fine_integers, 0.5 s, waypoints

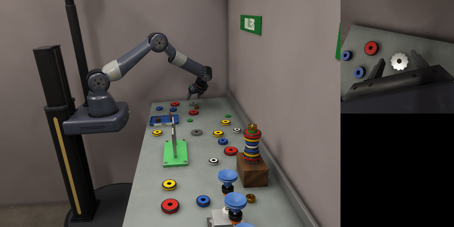R 555 305 53, -34 54 -77, 85 52 0, 74. Base. Camera 487 -1329 580, -5 93 -36, 100 2 -9
55464,30496,5322,-12211,-21813,-4376,7400,0,0,0

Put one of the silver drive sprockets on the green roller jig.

55459,30422,1611,-12155,-21847,-4359,7400,1,1,0
